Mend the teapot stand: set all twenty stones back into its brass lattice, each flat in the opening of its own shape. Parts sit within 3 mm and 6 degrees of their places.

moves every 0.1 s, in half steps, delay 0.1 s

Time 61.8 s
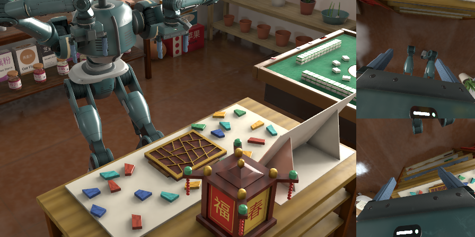C532 R414677634499600500585501553110e341634642 L492691674501600500415500447110e532646736

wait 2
R500502500e499496497 L500502500e502496501
Re497490496 Le503490499
Re496484494 Le505486498
Re496480494 Le505482498
Re496476494 Le507478499
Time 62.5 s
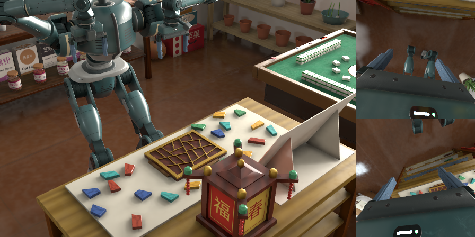C532 R414678634499600500585501553110e341632642 L492691674501600500415500447110e532645736

R500502500e497472492 Le507476499
Re497472492 Le506474496
Re497472492 L501502498e506476496
Re497472492 Le506476496
R501500498e500472491 Le506476496
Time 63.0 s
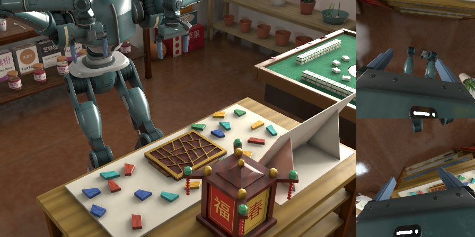C532 R414678634499600500585501553110e340625640 L492692674501600500415500447110e534639736

Re499476493 Le504478497
R500498500e500480496 L500500500e504482497
Re500484496 Le504488497
R500498500 L500498500
hold
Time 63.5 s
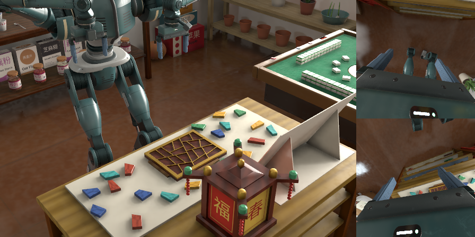C532 R414678634499600500585501553110e340619638 L492692674500600500415500447110e535633735

hold
hold
hold
B504498500
B513494500
B523489500
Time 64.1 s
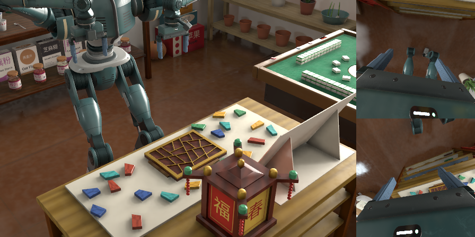C532 R414677633499600500585501553110e340619637 L492691673500600500415500447110e535633735

B533485501
B542481501
L501500498 B549478501
B555475501
B560473501
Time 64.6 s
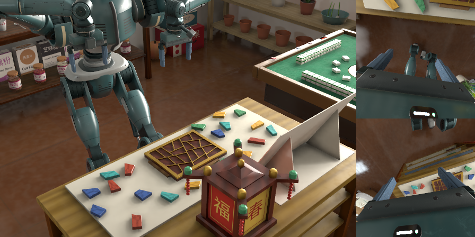C532 R417677614499600500585501553110e343619618 L495691654500600500415500447110e538633715

B562471501
B563471501
B562471501
B560473501
B556475501
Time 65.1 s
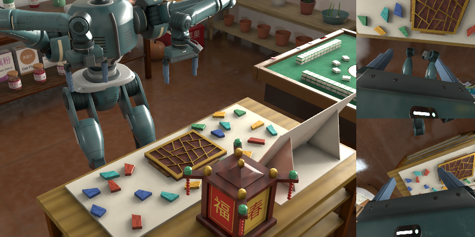C532 R423677575499600500584501553110e348619582 L500691615500600500415500447110e542633680

B550477501
B543480501
B535484500
B525488500
B516493500
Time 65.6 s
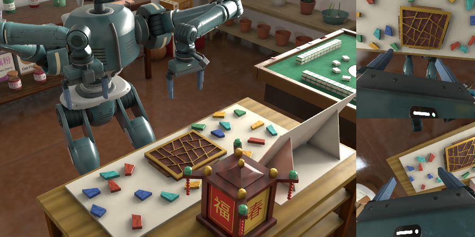C532 R426678549499600500584501554110e352619554 L504691590500600500415500447110e546633653

hold
hold
hold
hold
hold
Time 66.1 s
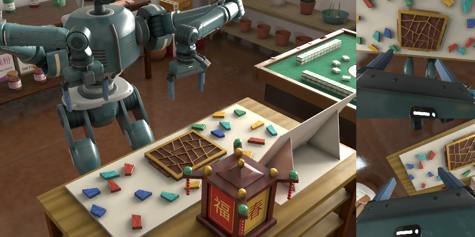C532 R427677547499600500584501554110e352619550 L504691587500600500415500447110e547633649

hold
hold
B500501502
B500505512
B499511528
B498518546
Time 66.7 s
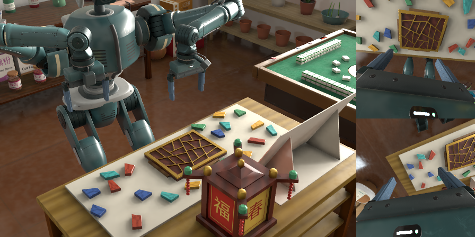C532 R428678547499600500584500555110e354619550 L505691588501600500416500446110e547633651

B498522558
B498524563
B498523560
B498519549
B499512532
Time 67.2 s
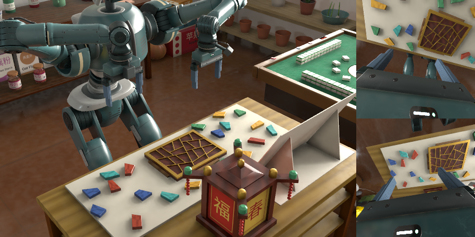C532 R457677558499600500571501570110e384619545 L525691613500600500428500430110e553633683

hold
hold
hold
hold
hold
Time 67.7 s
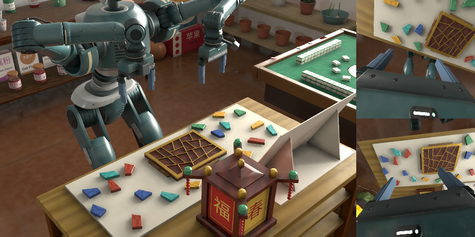C532 R465678561499600500567501574110e392619545 L529691621500600500432500426110e554633692

hold
hold
R517508497500498500460
R537522494500494500460
R562544489500492500460
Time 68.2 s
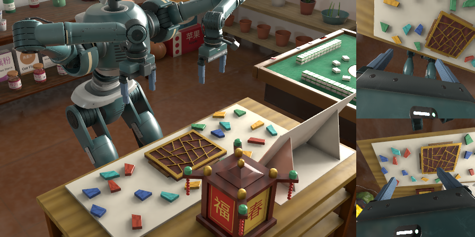C532 R467678561499600500567501575100e393619545 L529691621500600500432500426110e554633692

R579566486500490500500
R591582483500488500500e598516493
R597590482500486500500e605526497
R599594481498486499500e606538499
R601596482499486497500e606550504
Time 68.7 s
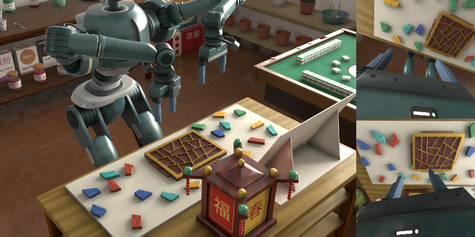C532 R489698557498600500558501581065e415622543 L529691621500600500432500426110e554633692

R602596480499486497500
R601596482499488497500
R601596482499488497500
R599594481501486498500
R594590482501486498500
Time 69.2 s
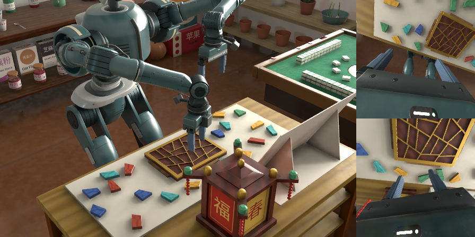C532 R514723552499600500548501587065e442639546 L529691621500600500432500426110e554633692

R584586484499488497500
R564572488498492499500
R545556491498494499500
R523530494
R508510497
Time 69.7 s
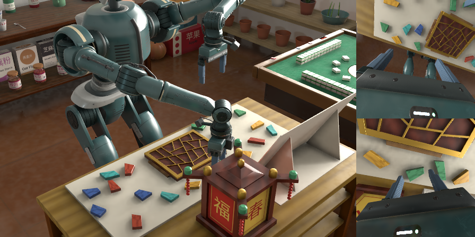C532 R531742549498600500541500591065e461661558 L529691621500600500432500426110e554633692

hold
hold
R499514497
R497530496498502499500
R496534498
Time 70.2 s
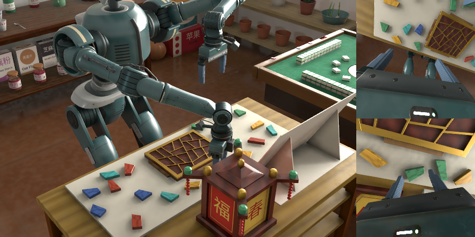C532 R531744549499600500541501591065e462662559 L529691621500600500432500426110e554633692

R500524500
R500514500
R500506500500500500484
hold
hold
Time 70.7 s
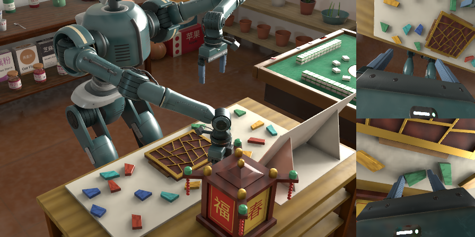C532 R531749548499600499542501591055e462666560 L529691621500600500432500426110e554633692

hold
R502496501 L502500501500498500460
R500476500 L508504506500492500460
R499456502500502500500 L515510514500482500460
R493450505500518500500e488456483 L524524523500470500460
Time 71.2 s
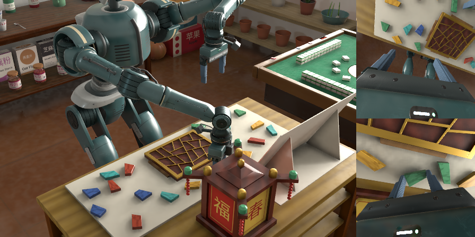C532 R531745548499600499542501591053e462665560 L530692622500600500435500424095e554633692

R486460511502536501500e485454486 L532540530500462500462
R476476517503560499500 L540554536500454500500
R469490522502578501500 L543562539500450500500
R462498526500592500500 L543564539501450498500
R459500528500600500500 L543566539501450498500
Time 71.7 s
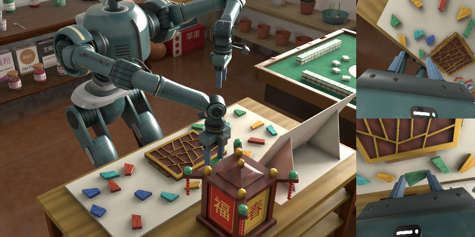C532 R526738553499600500579501561053e458654555 L539704630500600500469500405053e555640702

R459500528500602500500e472476479 L543564539500450500500e500524540
R459498528502604501500e475476483 L543564539500450500500
R459500528503604499500e474486480 L544564538500450500500
R459500528500604500500e475486483 L543564539500450500500
R459500528500604500500e477490484 L543562539499450497500
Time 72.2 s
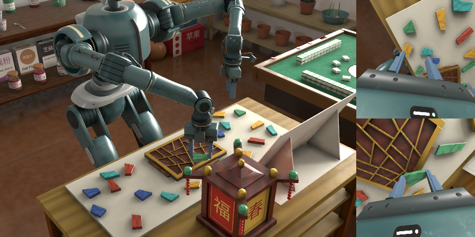C532 R515738560500600500596500474053e451647550 L550721640500600500514500401053e556647712

R461500529500602500500e478488487 L543564539501450498500
R461502528503596499500e482486491 L540564536500452500500
R466506523502586501500e486492493 L536562531500458500500
R473510518500568500500e487502491 L528552525499468497500
R482510513500546500500e494506495 L518540518501478498500
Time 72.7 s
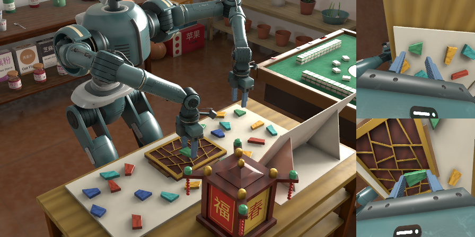C532 R505739567500600500545500411053e445644547 L560738650500600500553500415053e555654719

R492506507500524500500e497506496 L509522509500490500500
R496502503e499506497
Re500500500
hold
hold
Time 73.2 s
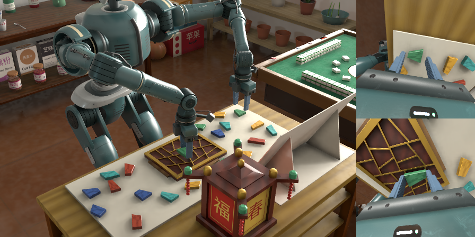C532 R503740569500600499531500405053e444645546 L562742651500600500559500419053e555655719

hold
hold
R500510500 L498514499
R499518502502500501500 L496526500
R499524502 L497530501
R502520501 L500522500
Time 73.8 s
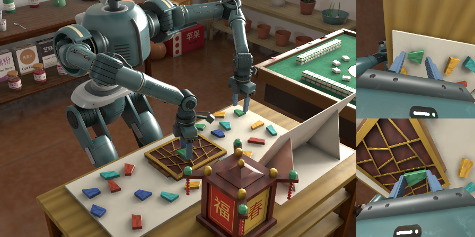C532 R503742569499600500531500405053e445646546 L562744651500600500559500419053e555657718

R503514499 L500514500
R501506498500500500510 L501506498498500499484
R500502500500500500508
L500500500
hold
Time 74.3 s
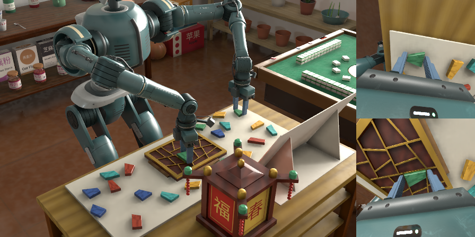C532 R503745569499600500531500405061e446648546 L562748651501600500559499419042e555658718

R500498500 L500496500
R500488500 L500476500
R496478500 L497456496
R480474495 L487450482500502500500
R460478486500500500479 L475456465502506501500
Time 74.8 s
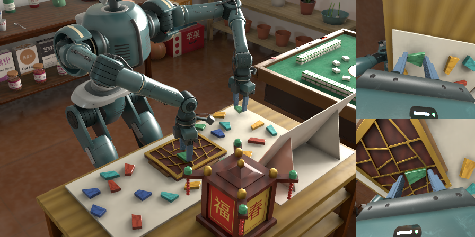C532 R503742569499600500531500405061e445647546 L561742651501600499559499419041e555656719

R431486477e434492467 L459472439502510501500
R410492470e410506457 L447488419500512500500
R396498466e387516454 L438498406500516500500
R388500464e377526460 L434500400500516500500e509492393
R387502463e369530472 L432500399499516502500e504496390
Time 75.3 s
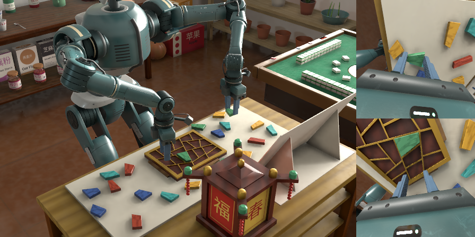C532 R482739562500600500531500405040e426646537 L549737632501600501550500413041e558654704

R385500462e361534483 L431498396497516501500e494498387
R387500463e362530498 L432500399498518499500
R386502465e355534512 L432500399498518499500
R394504467e367532525 L436502405500516500500
R404506469e383524533 L444504416500514500500
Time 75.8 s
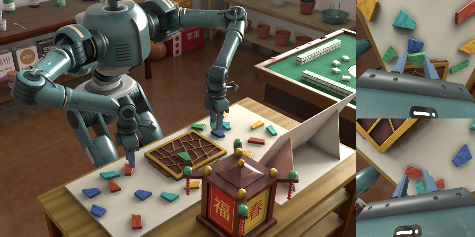C532 R452739553500600500531500405040e389654534 L531737606501600500536500407041e555654674

R428510475 L457510438499510502500
R452514485 L471514456497506501500
R475512492 L487510478498504499500
L496504491
L500500500
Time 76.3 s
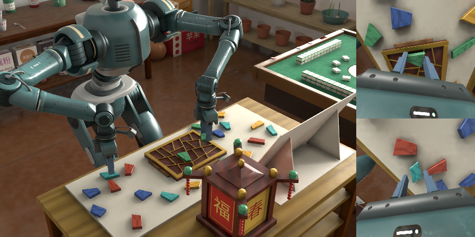C532 R438742548499600500531500405040e369658541 L523739593501600500529500404041e549657658

hold
R500502500 L501502503
R500514500 L499510502
R499526502 L498520504501500503500
R500528500 L499524502
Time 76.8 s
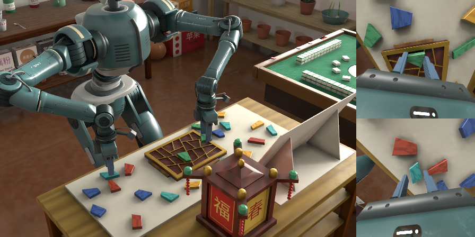C532 R438744548499600500531500405040e369659541 L522741593501600500529500404041e549657658

R500522500 L501522503
R502514501e500512500 L500514500e501506498
R499506502500498500485e496512503 L500506500501500498510
R500502500 L500502500501500498508
hold
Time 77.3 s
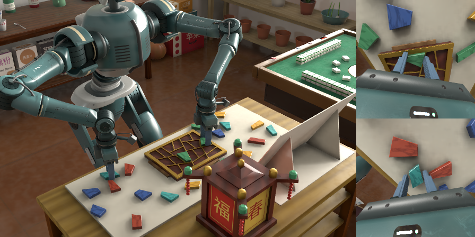C532 R438748548499600500531500405033e371661540 L522745594500600500529500404041e549660657

hold
hold
hold
hold
hold
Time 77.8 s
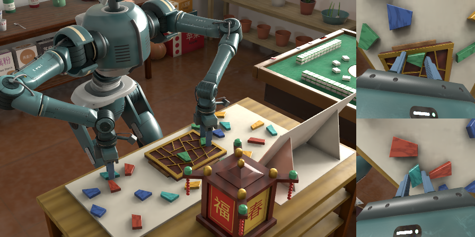C532 R438748548499600500531500405030e371661540 L522745594500600500529500404049e549660657

R500496500 L500498500
R500478500 L500488500
R504456502 L501476503
R516450513500488500500 L505474516499502502500
R536456527500474500500 L511478532499506502496
R560474546500456500500 L518486554500510500500
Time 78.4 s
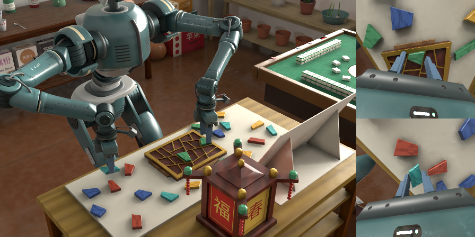C532 R439741549499600500534500406030e370660541 L523741595500600500529500404049e550658659

R578488559500442500500 L525492571501514498500
R593496569500432500500 L529498584500516500500
R599498575500428500500 L531500590500516500500
R601500575500426500500e642494489 L530500591500516500500
R598500576501426498500e642492502 L530500591500516500500e513488594
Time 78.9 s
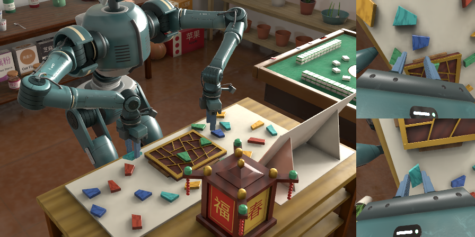C532 R460737564499600499577501436030e397657533 L529739613500600499517499401045e556655677

R601500575501426498500 L532500592502516501500
R599500575501426498500 L530500591502516501500
R594504572500430500500 L528504586502516501500
R582506564500438500500 L527506576501514498500
R565510549501452498500 L519512559501512498500
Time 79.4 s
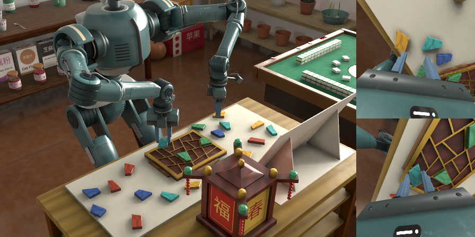C532 R485737584499600500600501497030e432657538 L537739637499600499502499400045e558653703

R543514531501468498500 L513514540
R521510515501484498500 L505510521502504501500
L501504507
R500500500500500500500
hold
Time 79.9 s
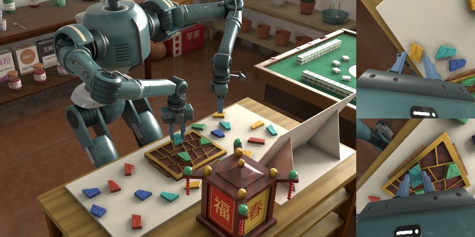C532 R495740591500600500597500523030e443660544 L540741646500600500496500400045e556655712

R500502500 L500502500
R501510498 L500514500
R499518497500498500500 L500526500
R499522497 L501528498
R501520498e504502502 L501524498
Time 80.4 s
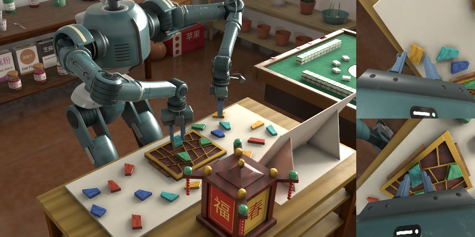C532 R495742591499600500597501523030e443661544 L540745646499600500496500400045e557656712

R500514500 L500514500e501500489
R500506500500500500510 L499506502500500500484
R500502500500500500508 L500500500
hold
hold
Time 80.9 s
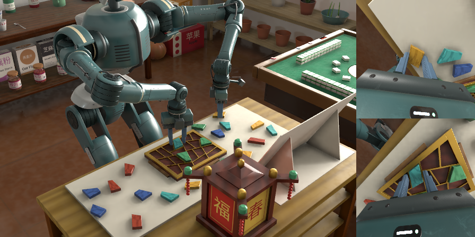C532 R495745591500600500597500523038e444662544 L540747646500600500496500400034e557657710

R500498500 L500498500
R500488500 L500478500
R496476498 L497456496500498500500
R484474487500498500500 L487450482500486500500
R468480470500494500516 L474458462500470500500
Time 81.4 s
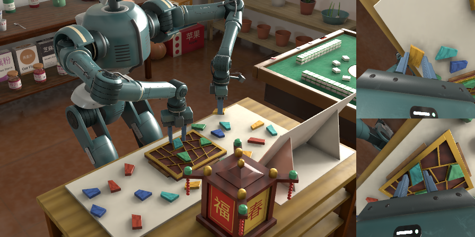C532 R495742590500600500597500524038e444660544 L539742645500600500497500400034e557655711

R450486448500490500500 L459472435500452500500
R433492433500488500500 L447486415500436500500
R421496422500486500500 L437496403500424500500e503498378
R414500417500484500500 L433500397498418499500
R411500415499482502500 L431500393498416499500
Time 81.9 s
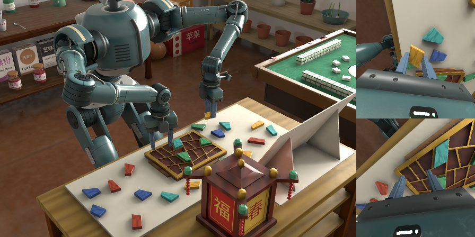C532 R479739575500600500594500534054e425657536 L527737626500600500548500412034e558653691

R413500416499482502500 L431500393497416501500
R413500416499484502500 L431498393497416501500
R413500416502484501500e379496509 L431500396497416501500e452514391
R411500415500484500500e383496519 L431500396500416500500e444510393
R413500416500482500500 L432500394500416500500
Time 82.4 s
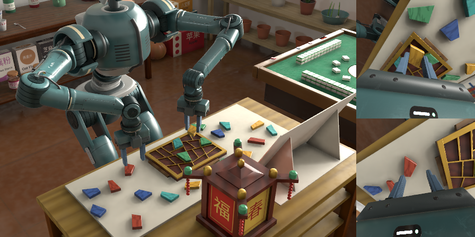C532 R456739553500600501588500548054e392656534 L509737598500600500595500469034e550657660

R413500416499482502500 L432498394498416499500
R414500417499484502500 L433500397498418499500
R419504421499484502500 L439504404498422499500
R426508429499486502500 L443508413500430500500
R444512447500488500500 L457512434500446500500
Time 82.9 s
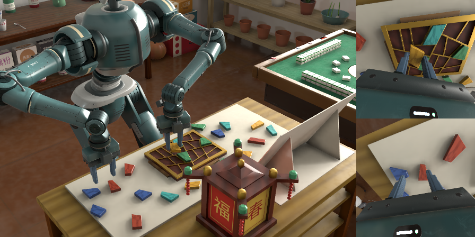C532 R433740532499600501580501560054e366658542 L491738572500600500591500541034e531661635

R463514463498492499500 L472514454497462501500
R482508482 L488510478498480499500
R495502493
hold
R500500500
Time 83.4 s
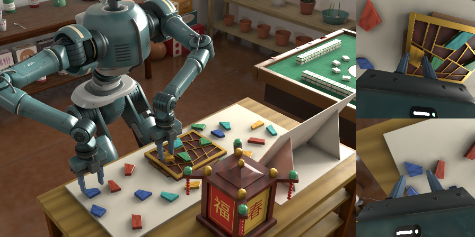C532 R426742525499600500577500564054e360660546 L486740564500600500579500561034e519665628

R500502500
R500514500 L501508498
R500528500501500503500 L499518497500502500500
R502530501 L498524499
R502524501500500500500 L500522500
R500514500 L500514500
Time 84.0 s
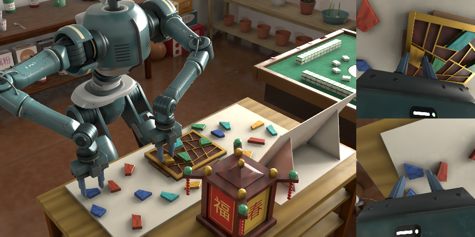C532 R426746525498600500577501564054e362660545 L486743563500600500580500560034e519667627

R500506500500500500484 L500506500500500500510
L500502500500500500508
R500500500
hold
R499496502 L500498500
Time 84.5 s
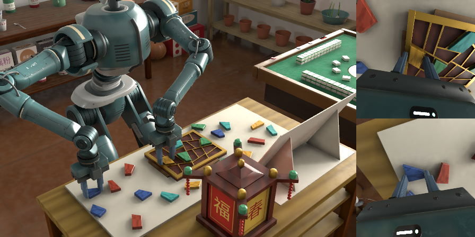C532 R426748525498600500577501564043e363660544 L486745563500600500580500560042e518668627

R499476502 L500488500
R503456504500502500500 L504476500
R515450514500512500500 L515474501500496500500
R532458530500524500500 L529478501500490500491
R554474549500538500500 L548486502500484500500
